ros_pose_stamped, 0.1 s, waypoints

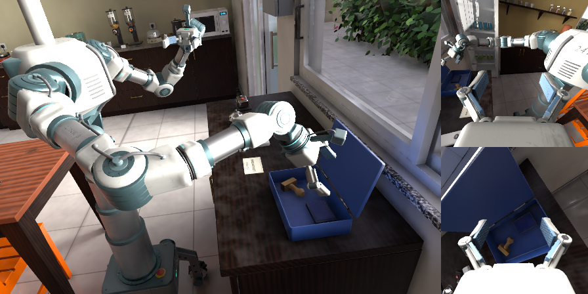R 688 -361 148, 60 0 -80, -47 -81 -35, 96. L 353 131 412, -29 -96 -7, -96 28 9, 96. Camera 425 -899 582, 2 87 -50, 99 -9 -12
right_pose: {position: {x: 0.6877, y: -0.3612, z: 0.1484}, orientation: {x: -0.904, y: 0.291, z: -0.299, w: 0.097}}
right_gripper: {position: 0.0958}
left_pose: {position: {x: 0.3528, y: 0.1307, z: 0.4123}, orientation: {x: 0.464, y: -0.565, z: 0.382, w: 0.566}}
left_gripper: {position: 0.0960}

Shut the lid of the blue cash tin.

right_pose: {position: {x: 0.6941, y: -0.3662, z: 0.1686}, orientation: {x: -0.877, y: 0.364, z: -0.289, w: 0.121}}
left_pose: {position: {x: 0.3528, y: 0.1315, z: 0.4122}, orientation: {x: 0.464, y: -0.565, z: 0.382, w: 0.565}}
